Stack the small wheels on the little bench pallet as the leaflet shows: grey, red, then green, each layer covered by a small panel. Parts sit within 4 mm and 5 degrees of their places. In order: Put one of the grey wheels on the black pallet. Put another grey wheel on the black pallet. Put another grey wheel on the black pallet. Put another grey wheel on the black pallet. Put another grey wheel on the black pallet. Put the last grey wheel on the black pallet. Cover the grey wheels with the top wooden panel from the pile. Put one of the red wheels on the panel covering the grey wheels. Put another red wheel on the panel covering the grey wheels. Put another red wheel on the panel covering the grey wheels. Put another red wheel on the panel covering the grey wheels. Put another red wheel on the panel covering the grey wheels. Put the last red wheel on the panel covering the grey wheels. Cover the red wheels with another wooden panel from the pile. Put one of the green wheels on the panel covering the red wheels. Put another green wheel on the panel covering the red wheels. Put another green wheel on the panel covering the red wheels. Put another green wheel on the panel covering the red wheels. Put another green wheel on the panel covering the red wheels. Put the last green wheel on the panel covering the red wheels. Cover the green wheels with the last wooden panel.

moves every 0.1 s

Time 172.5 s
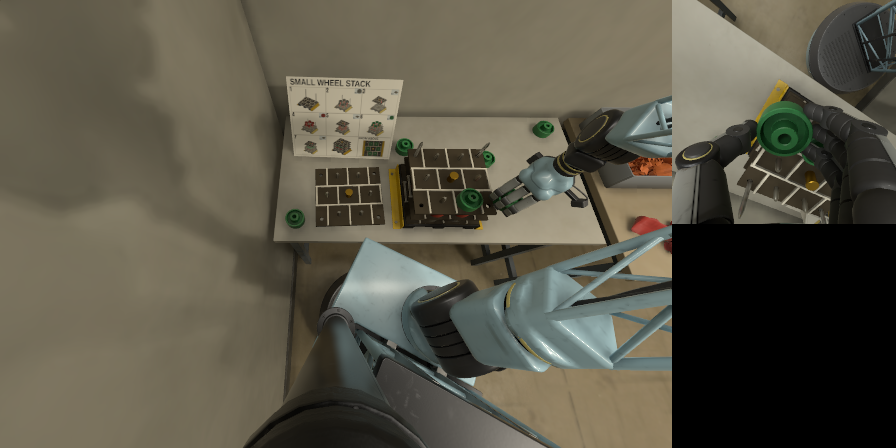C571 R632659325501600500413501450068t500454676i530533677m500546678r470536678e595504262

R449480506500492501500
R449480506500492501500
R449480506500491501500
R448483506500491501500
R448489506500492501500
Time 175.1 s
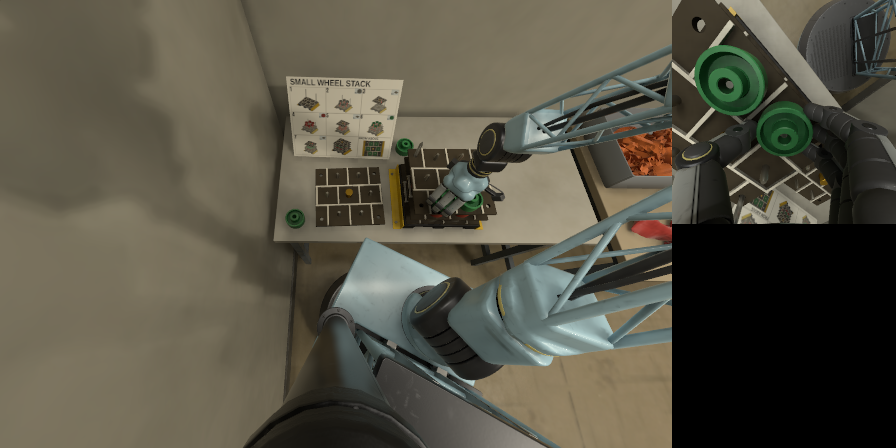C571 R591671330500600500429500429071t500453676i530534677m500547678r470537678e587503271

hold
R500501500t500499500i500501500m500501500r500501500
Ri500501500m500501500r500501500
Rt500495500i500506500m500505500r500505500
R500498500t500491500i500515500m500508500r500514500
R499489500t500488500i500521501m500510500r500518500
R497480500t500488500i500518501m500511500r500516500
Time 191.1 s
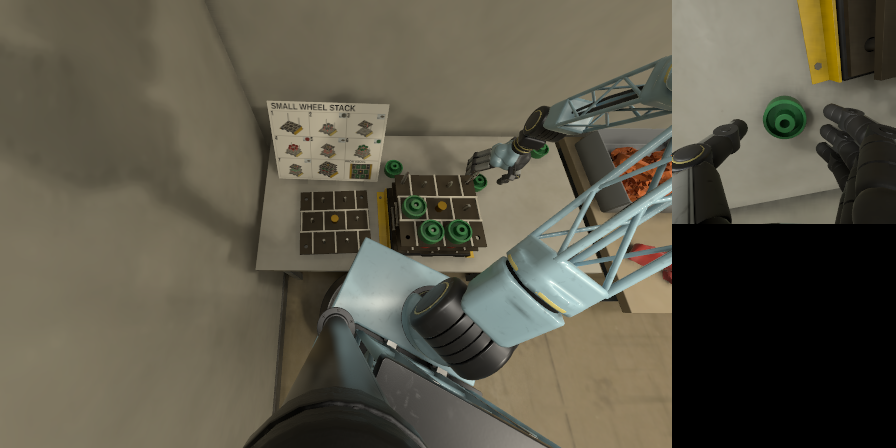C571 R647697366500600500405500532100t500438676i530560678m500561678r470560678e623535302

R498500496 B504500501
hold
hold
hold
R500514501t500502500i500497500m500498500r500498500
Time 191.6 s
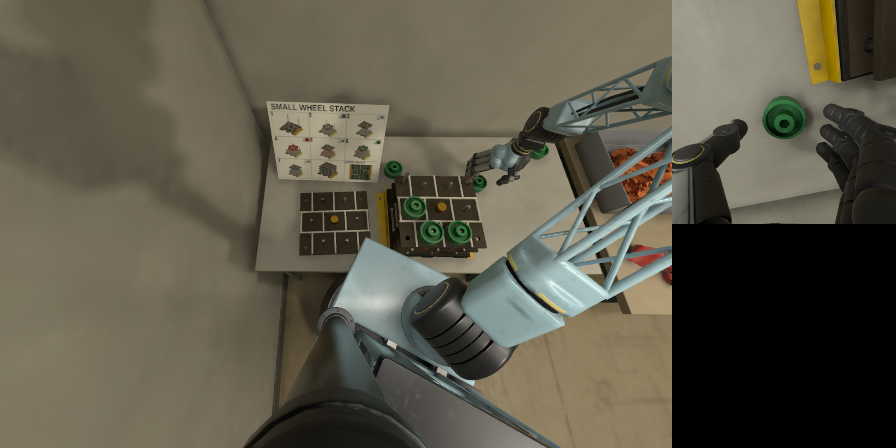C571 R646697366500600500405500532100t500438676i530560678m500561678r470560678e623535302

R501527503t500505500i500493500m500495500r500494500
R501527502t500508500i500490500m500491500r500491500
R500517501t500511500i500489500m500489500r500489500
R499509499i500489500m500489500r500488500
R500505500t500507500i500488500m500489500r500488500
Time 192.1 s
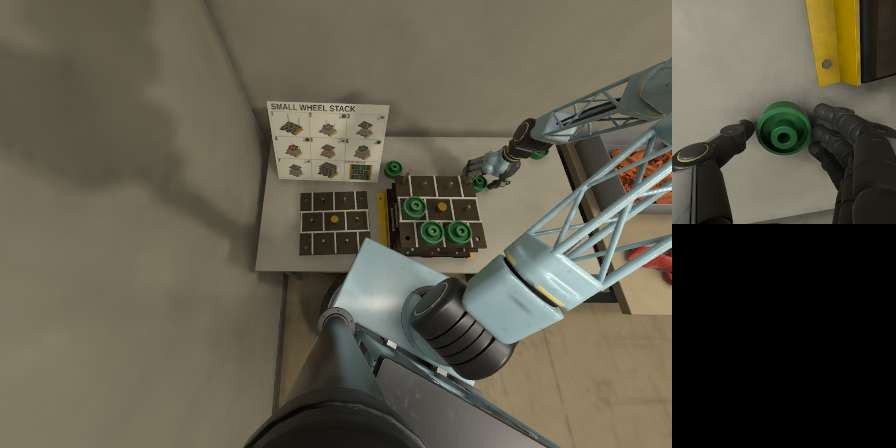C571 R646708366500600500405500532077t500448676i530546678m500548678r470546678e626542308

Rt500507500i500488500m500488500r500488500
Rt500509500i500488500m500500499r500488500
Rt500501500i500495501m500499500r500494500
Rt500508499i500499500m500495499r500499499
Rt500516498i500497499m500488499r500496499
Rt500523496i500493498m500485498r500492498
R500500500r500491498
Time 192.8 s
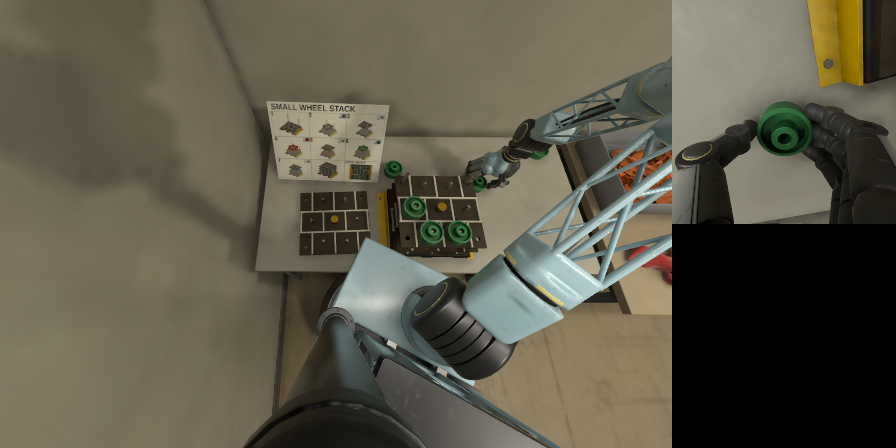C571 R647708366500600500405500531069t500454676i530534677m500546678r470537678e626542308

R500498500t500524495i500491499m500481498r500488498
R500489500
R500476500t500523495i500492498m500481497r500488498
R500461500500502500500
R500450500500505500500
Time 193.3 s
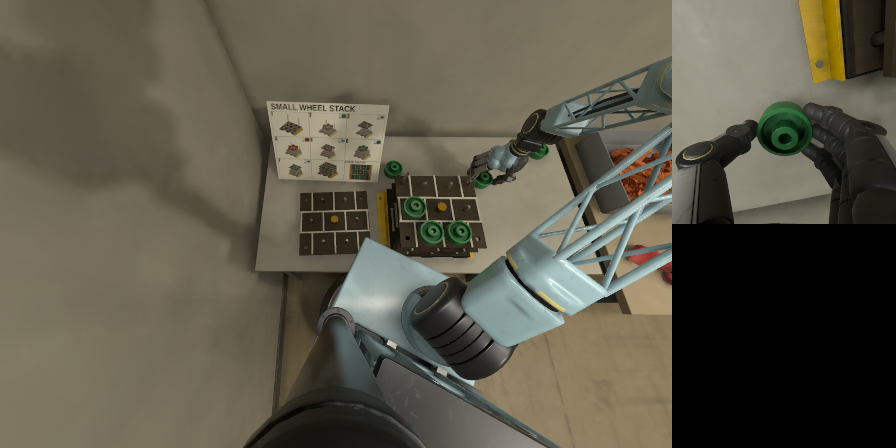C571 R647696366500600500406500534068t500454676i530533678m500546678r470537678e624536304

R499445501500508500500
R499444500500509500500
R497444497500509500500
R494445492500509501500
R487448485499509501500
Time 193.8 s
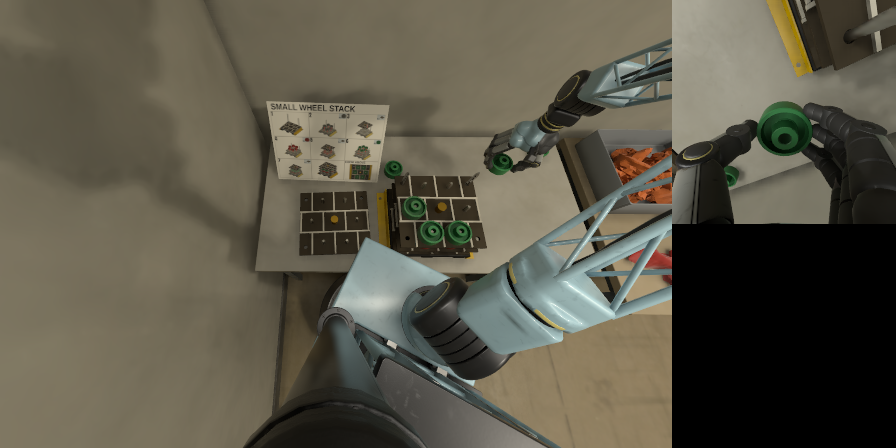C571 R644667364500600501413500549068t500454676i530533677m500546678r470537678e612520290

R482452480499509500500
R477458474500510500500
R473464468500510500500
R469471463499509501500
R467476462499509501500
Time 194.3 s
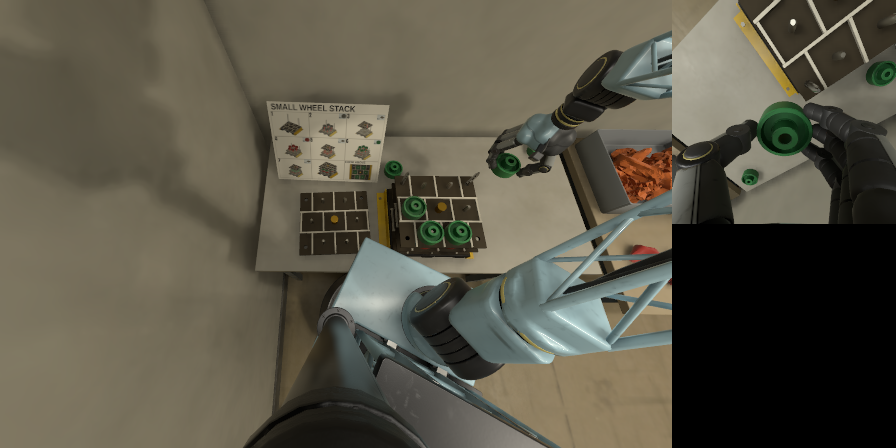C571 R630649347500600500423500563068t500454676i530533677m500546678r470537678e593505272

R466480461499510501500
R466483460500510500500
R466492460500509500500
R467504461499509501500
R474521470499509501500
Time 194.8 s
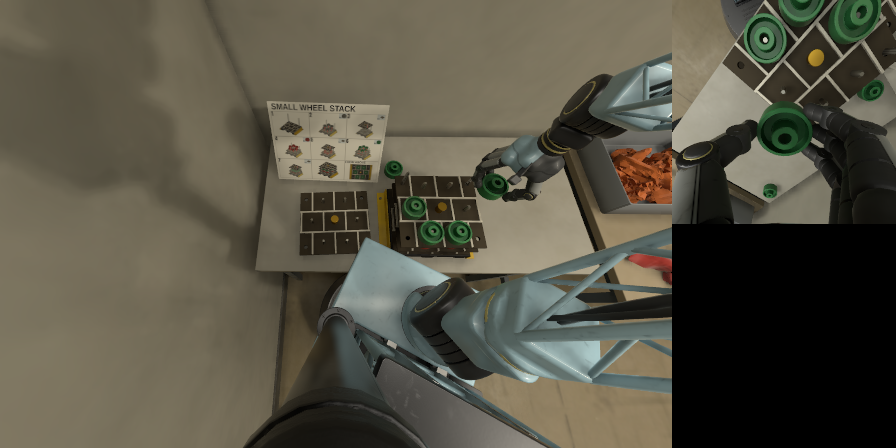C571 R613646326501600501435500576068t500454676i530533677m500546678r470537678e572497255

R483533480499508501500
R492532490499506501500
R497522496500504501500
R498510498500502500500
hold
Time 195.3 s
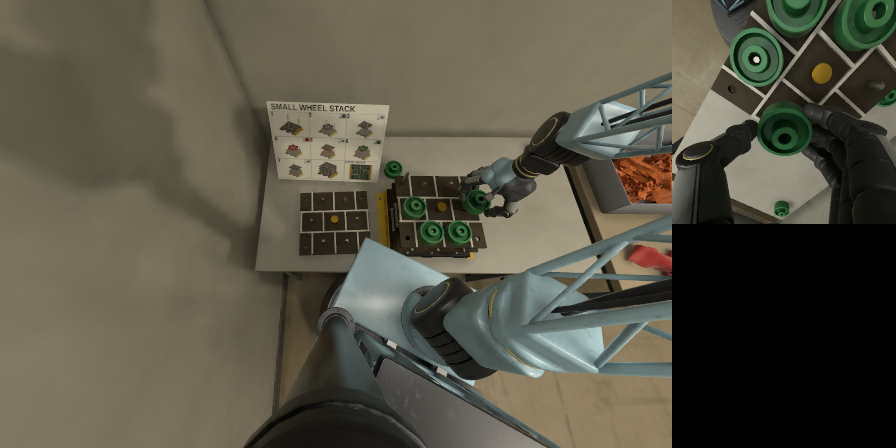C571 R609659322500600500442500582068t500454676i530533677m500546678r470537678e577499260

hold
hold
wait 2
R498500499
R496503498501500500500
R497506498
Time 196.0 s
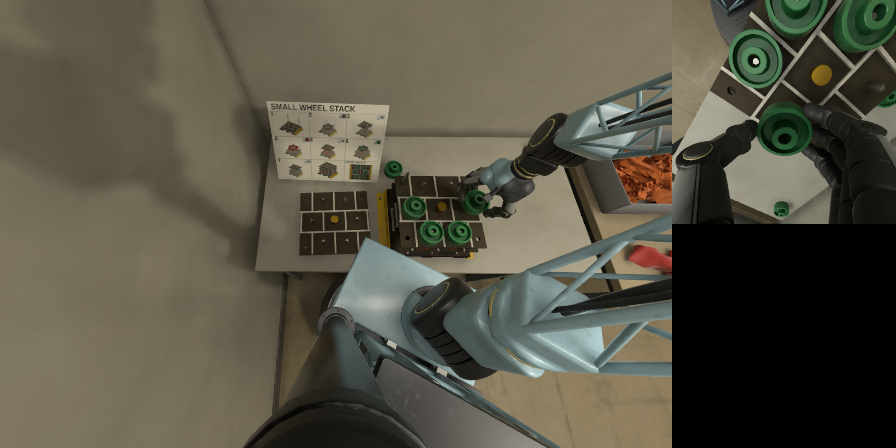C571 R608660322500600501442499581068t500454676i530533677m500546678r470537678e577499260

R499508498
R500511499
R500514500
R500515500
R500513500
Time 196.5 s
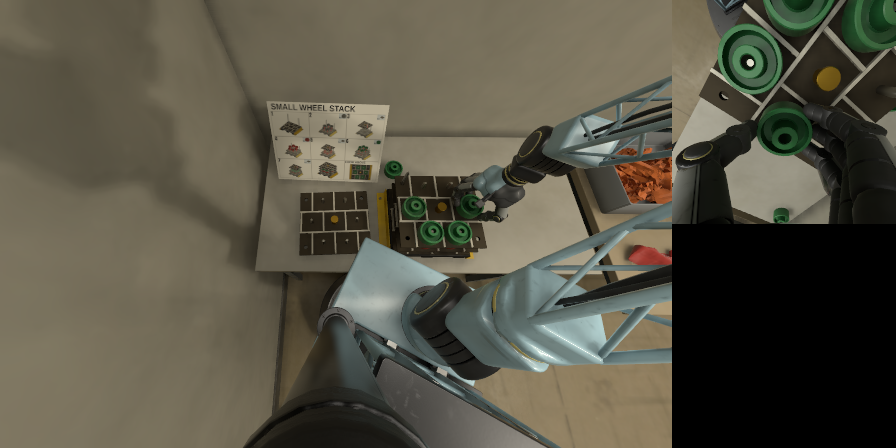C571 R608668322500600501442499582068t500454676i530533677m500546678r470537678e583501265

R500508499
R499503500
R499500500i500494499
hold
hold
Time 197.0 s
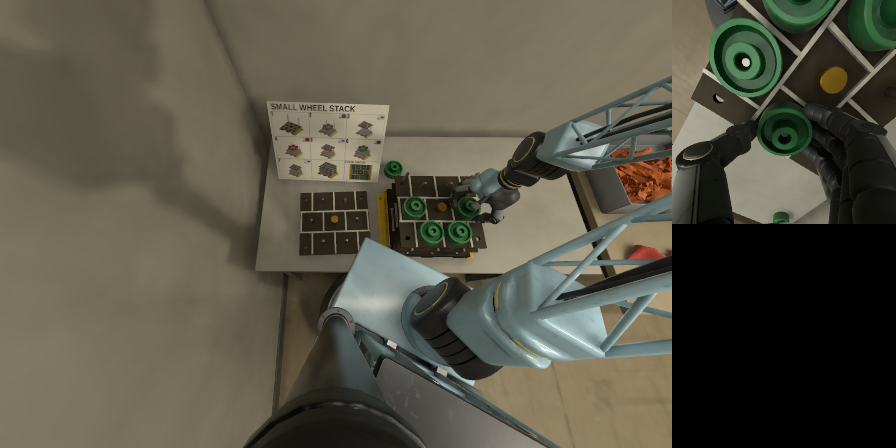C571 R608671322500600501442499581068t500454676i530533678m500546678r470537678e585502268

R500501499t500518497i500495499m500486498r500491498
Rt500506499i500498499m500495499r500497499
Rt500499500i500501500m500501500r500501500
hold
Rt500499500i500501500r500501500
Ri500501500m500501500
Rt500497500i500503500m500503500r500503500
R500499500t500493500i500510500m500507500r500509500
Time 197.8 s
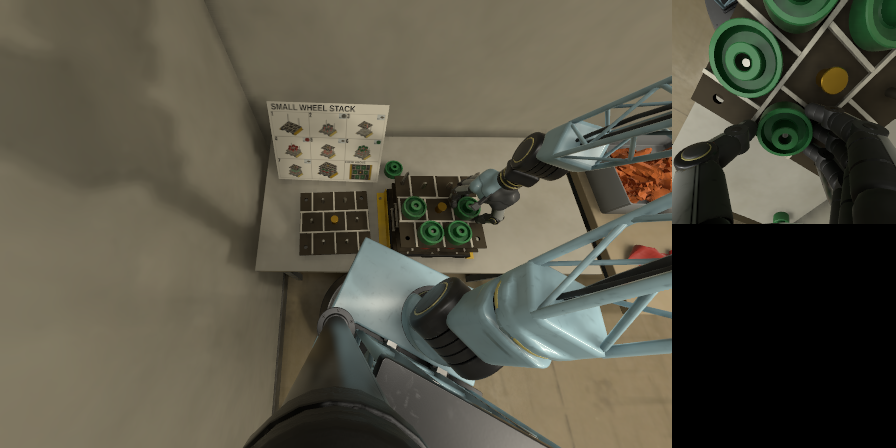C571 R608671322500600501442499581074t500452676i530536678m500549678r470539678e585502268

R501490500t500489500i500519500m500509500r500517500
R502479500499500500500t500489500i500519501m500510500r500516500
R507469498t500489500i500516500m500510500r500513500
R516466498i500510500r500508500
R532479496t500496500i500505500
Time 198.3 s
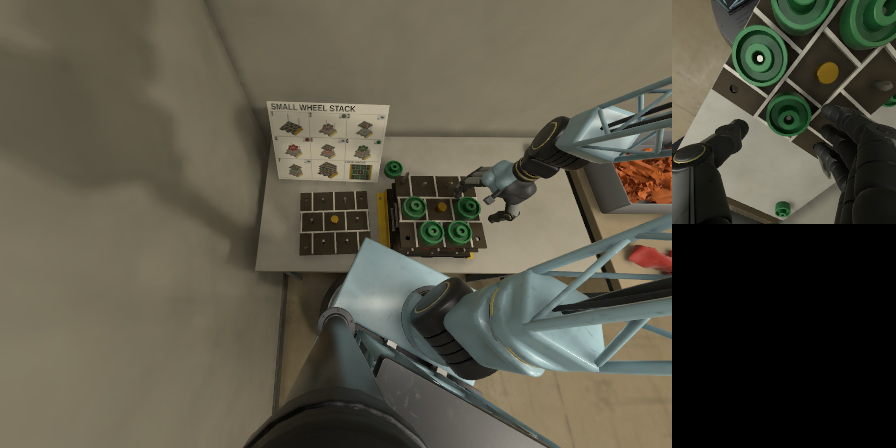C571 R611659321500600500442500581101t500438676i530558678m500562679r470559678e578499259

R545496495t500499500m500500499r500502500
R549510503
R547514513499501500500m500498500
R544516522m500498500
R542516528
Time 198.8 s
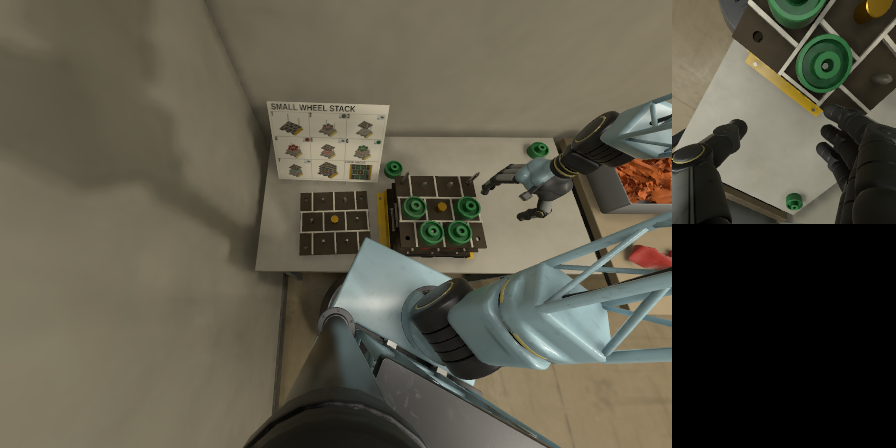C571 R635662325499600499443500582101t500437676i530560678m500562678r470560678e594504267

R539515531
R537515534501501499500
R536515536
R536515535
R536515535
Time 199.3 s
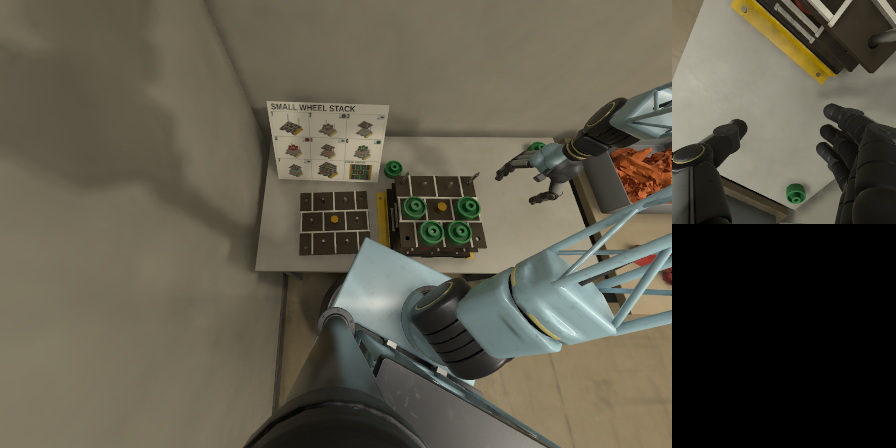C571 R656670343499600499443500582100t500437676i530560678m500561678r470560678e611516281

R536515535
R536515535
R536514536
R535514536
R535515535501501499500
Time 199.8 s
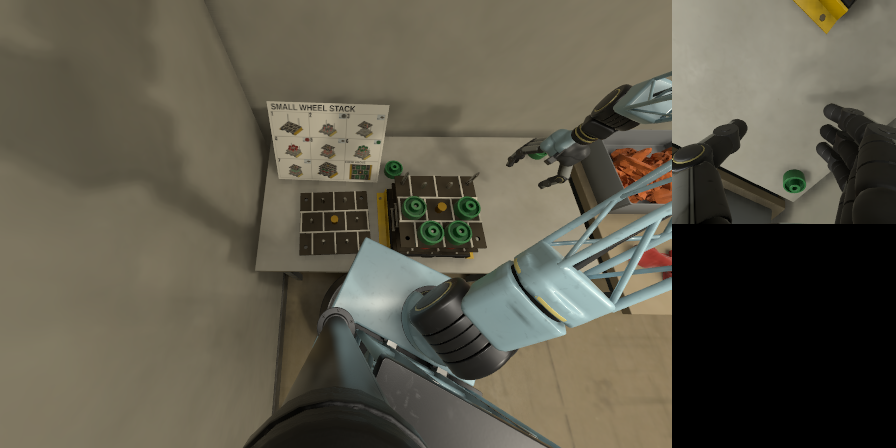C571 R676678362499600499443500582100t500437676i530560678m500561678r470560678e626532295

R536515535
R536515535
R536515535
R536515535
R536514535
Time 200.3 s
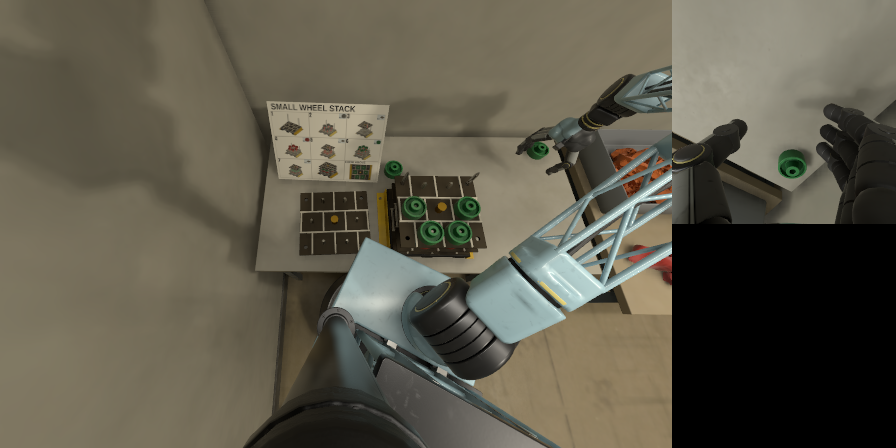C571 R695686381499600499444500583100t500437676i530560678m500561678r470560678e638552307

R536515535
R535515534
R534514533
R530512529501501499500
R526511525
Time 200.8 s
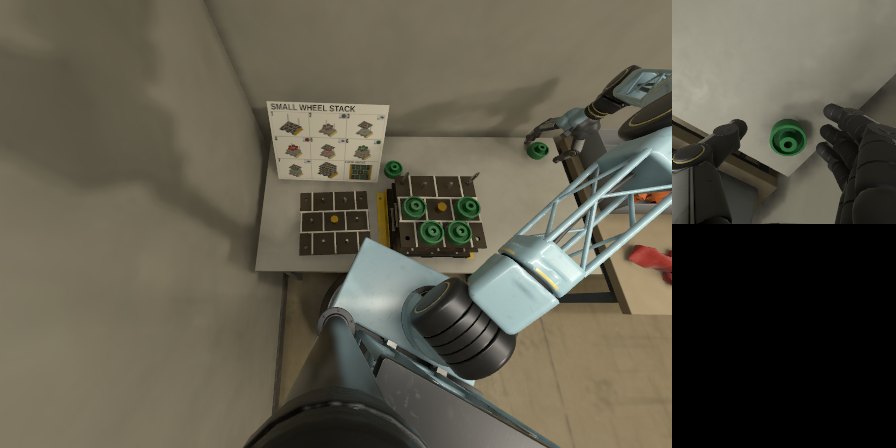C571 R713693399499600499445500583100t500437676i530560678m500561678r470560678e646580318

R523509522
R519508518
R513506513
R507503507
hold
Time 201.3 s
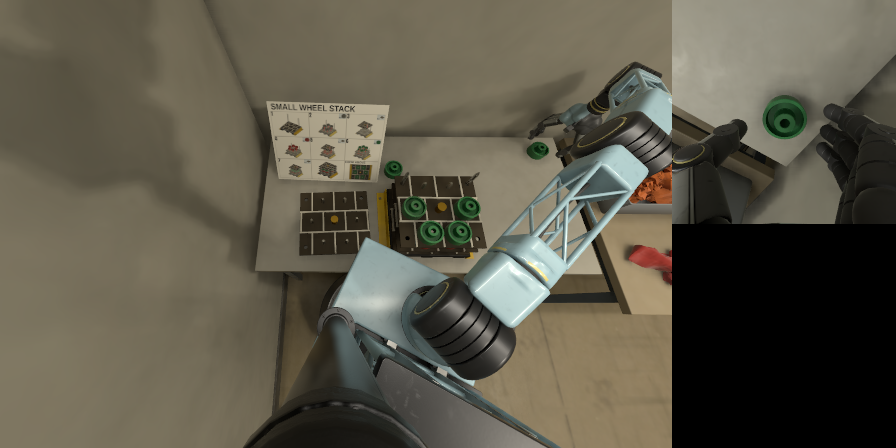C571 R722697407499600500445500584100t500437676i530560678m500561678r470560678e647601324

hold
hold
R499513500t500502500i500498500m500497500r500498500
R499525500t500506500i500495500m500494500r500495500
R499526501t500509500i500491500m500491500r500491500
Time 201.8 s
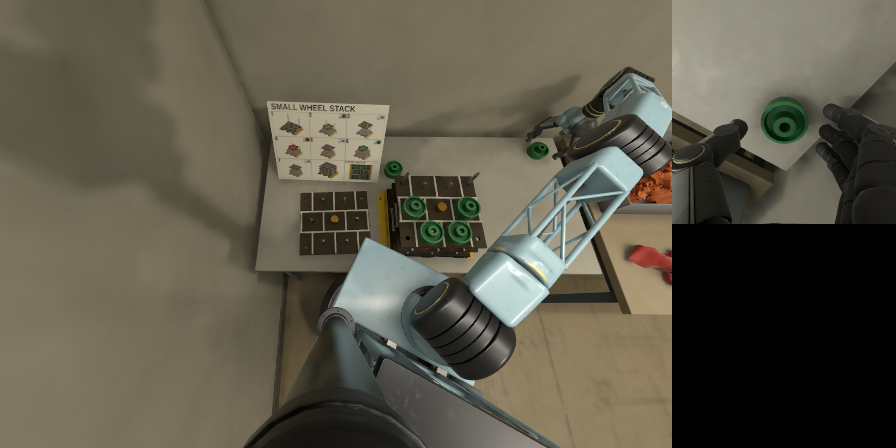C571 R722702408499600500445500584096t500439676i530559678m500558678r470559678e648604324

R500517501500500499500t500511500i500489500m500489500r500489500
R499509500i500488500m500488500r500488500
R499505500t500506500i500488500m500488500r500488500
R500502500t500506500i500488500m500488500r500488500
Rt500508500i500489500m500501500r500489500
